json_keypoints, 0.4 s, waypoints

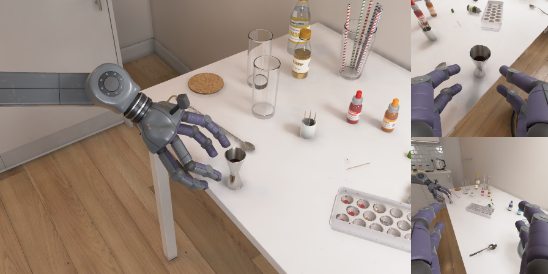R 624 -369 272, 47 85 -23, 88 -48 1, 151, tips 22 -87 176, 22 87 176, -22 87 176, -22 -87 176. L 589 258 58, 54 -55 -64, -72 -70 0, 76, tips 22 48 176, 22 -48 176, -22 -47 176, -22 47 176. Camera 219 -294 725, 40 63 -67, 83 -56 -2
{"right": {"points": [567.5, -471.3, 299.1, 548.4, -327.9, 270.5, 698.9, -409.7, 272.8], "thumb": [22.1, -87.4, 176.0], "index": [22.1, 87.2, 176.1], "middle": [-22.1, 87.2, 176.1], "ring": [-22.1, -87.2, 176.1]}, "left": {"points": [524.3, 323.9, 135.3, 554.0, 224.7, 57.8, 623.1, 292.0, 58.3], "thumb": [22.1, 48.1, 176.2], "index": [22.1, -47.5, 176.3], "middle": [-22.1, -47.3, 176.5], "ring": [-22.1, 47.3, 176.3]}}

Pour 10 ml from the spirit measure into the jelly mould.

{"right": {"points": [567.1, -471.2, 299.5, 548.1, -327.9, 270.8, 698.5, -409.7, 273.2]}, "left": {"points": [482.3, 366.3, 191.6, 510.7, 265.9, 114.3, 582.2, 335.1, 114.6], "thumb": [22.1, 49.2, 176.2], "index": [22.1, -49.6, 176.2], "middle": [-22.1, -49.3, 176.4], "ring": [-22.1, 49.5, 176.1]}}
